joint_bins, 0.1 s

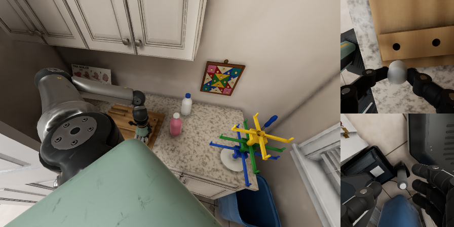R joints 12 29 -123 49 4 -17 27, 60 -326 559, -1 0 -100, 0 100 0, 40, tips 0 -30 145, 23 28 146, 0 28 146, -23 28 146. L joints 89 94 -120 129 -68 -17 -41, 257 429 1011, -6 0 -100, 95 31 -6, 18, tips 0 19 144, 23 -86 141, 0 -17 146, -23 -85 142. Torso joints 939. Base. Head 45 48. Camera 106 57 1664, 48 47 -74, 70 -71 0

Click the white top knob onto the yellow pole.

128 128 128 128 128 128 128 81 128 128 128 128 128 128 128 128 128 128 128 128 130 115 133 130 123 132 156 7 128 128 128 128 128 128 128 128 128 128 129 129 128 128 128 128 128 128
